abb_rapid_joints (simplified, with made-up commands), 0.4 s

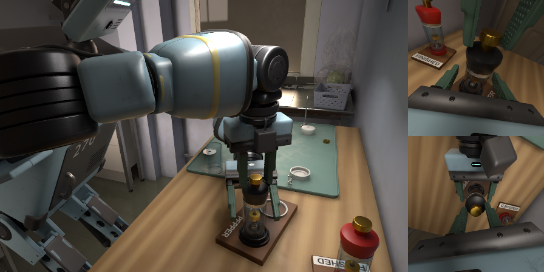R joints 143 30 -107 86 -70 87 118, 567 -169 981, 0 0 -100, 91 41 0, 39. L joints 102 11 -82 80 -83 27 -28, 567 -171 896, 16 -90 -40, -98 -17 0, 76. Torso joints 356. Base. Camera 579 -619 1272, -22 89 -41, 98 21 -5
T_ROB_R: MoveAbsJ [143.5,30.1,-107.0,85.6,-70.1,86.7,118.0], v10, fine, tool0;
T_ROB_R: g_MoveTo 39.4;
T_ROB_L: MoveAbsJ [102.4,11.5,-82.5,80.2,-82.6,27.2,-28.3], v10, fine, tool0;
T_ROB_L: g_MoveTo 75.6;
Set_torso [356.3];
Set_base [0.0,0.0,0.0];

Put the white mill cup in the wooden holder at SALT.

T_ROB_R: MoveAbsJ [144.3,29.9,-106.4,84.9,-69.4,87.9,117.7], v30, fine, tool0;
T_ROB_L: MoveAbsJ [102.7,13.8,-82.4,82.9,-82.8,27.4,-27.4], v40, fine, tool0;
Set_base [0.0,0.1,0.0];
